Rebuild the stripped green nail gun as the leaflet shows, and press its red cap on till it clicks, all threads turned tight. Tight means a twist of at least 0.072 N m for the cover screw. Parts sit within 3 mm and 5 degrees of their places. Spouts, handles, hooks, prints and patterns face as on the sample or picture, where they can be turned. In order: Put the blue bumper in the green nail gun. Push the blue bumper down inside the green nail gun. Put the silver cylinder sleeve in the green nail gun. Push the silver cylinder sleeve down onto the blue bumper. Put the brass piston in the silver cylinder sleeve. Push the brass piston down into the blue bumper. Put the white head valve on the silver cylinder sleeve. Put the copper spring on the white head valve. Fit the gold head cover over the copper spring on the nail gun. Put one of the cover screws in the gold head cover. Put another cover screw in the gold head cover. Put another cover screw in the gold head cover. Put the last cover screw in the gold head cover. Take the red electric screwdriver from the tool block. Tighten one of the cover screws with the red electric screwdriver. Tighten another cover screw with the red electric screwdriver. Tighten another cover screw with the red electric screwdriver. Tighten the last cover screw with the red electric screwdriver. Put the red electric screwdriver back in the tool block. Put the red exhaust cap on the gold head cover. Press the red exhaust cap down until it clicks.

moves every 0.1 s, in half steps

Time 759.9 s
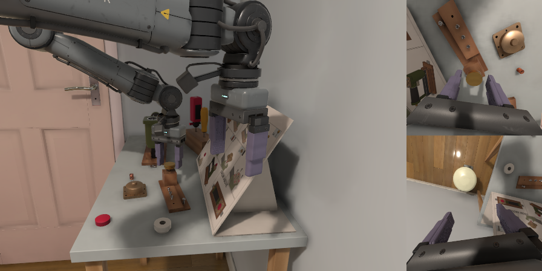C519 R514550356500600500447500585094e439486305 L472591438500600500405500533054e395493421

L499500498500500500473
hold
hold
hold
hold
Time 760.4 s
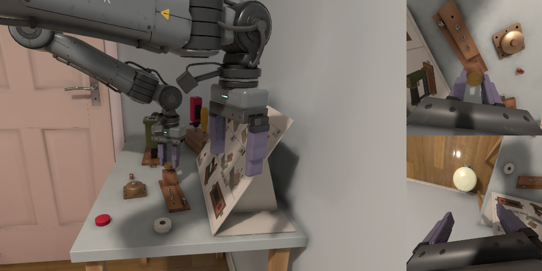C519 R514550356500600500447500585094e439486305 L472591438500600500405500533034e395493421

hold
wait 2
L498490501500500500490
L498474501
L501452502
L501430504
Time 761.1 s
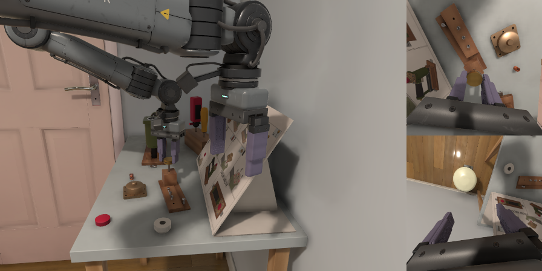C519 R514551355500600500447500585094e439486305 L472585438500600500405500533033e392493421

L495418512
L488416527
L479420547
L472424562
L466432572
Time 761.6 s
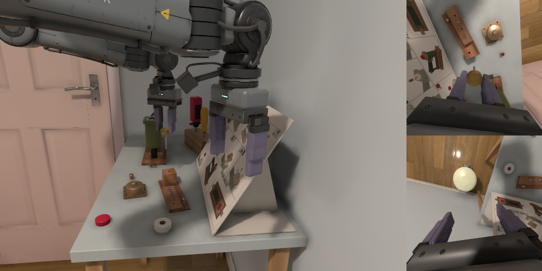C519 R514550356500600500447500585094e439486305 L468562448500600500405500533033e383491424

L464440577
L462446579
L462452586
L461458588
L461464588
